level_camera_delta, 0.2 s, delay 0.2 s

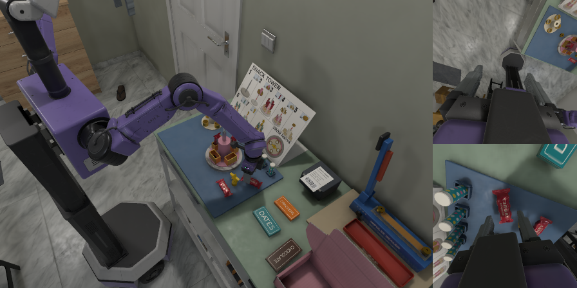R 136 992 675, 0 100 0, -46 0 -89, 53. L -371 513 1158, 0 100 0, 67 0 -74, 94. Base. Camera 1056, 0 76 65, 100 0 0

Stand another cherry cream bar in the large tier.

R500509499500505500500 L500500500 B500500500
